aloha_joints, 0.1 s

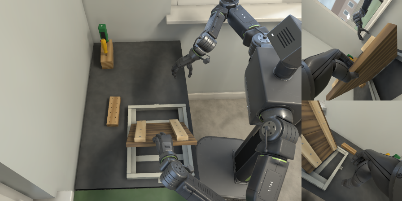R joints 84 71 -85 144 56 -66 76, 402 -156 1029, -3 22 -97, 99 14 0, 57, tips 13 5 104, 18 74 105, 3 74 105, -10 74 102, -23 74 92. L joints 31 67 -21 109 123 -61 -65, 472 226 1075, 27 -43 -86, -10 88 -46, 12, tips 13 -23 105, 18 -48 106, 3 -47 105, -11 -45 103, -23 -43 92. Torso joints 747. Base. Camera 473 627 1993, 6 -54 -84, -99 -10 0
[0.540, 1.171, -0.375, 1.895, 2.150, -1.057, -1.127, 0.14, 0.013, -0.023, 0.105, 0.018, -0.048, 0.106, 0.003, -0.047, 0.105, -0.011, -0.045, 0.103, -0.023, -0.043, 0.092, 1.460, 1.239, -1.491, 2.518, 0.981, -1.155, 1.329, 0.70, 0.013, 0.005, 0.104, 0.018, 0.074, 0.105, 0.003, 0.074, 0.105, -0.010, 0.074, 0.102, -0.023, 0.074, 0.092, 0.747, 0.000, 0.000, 0.000]

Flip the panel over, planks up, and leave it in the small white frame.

[0.754, 1.179, -0.449, 1.909, 2.033, -1.200, -0.956, 0.00, 0.017, -0.065, 0.082, 0.016, -0.023, 0.094, 0.004, -0.038, 0.101, -0.010, -0.037, 0.098, -0.024, -0.042, 0.092, 1.466, 1.471, -1.465, 2.512, 1.079, -1.125, 1.047, 0.70, 0.013, 0.005, 0.104, 0.018, 0.074, 0.105, 0.003, 0.074, 0.105, -0.010, 0.074, 0.102, -0.023, 0.076, 0.091, 0.747, 0.000, 0.000, 0.000]
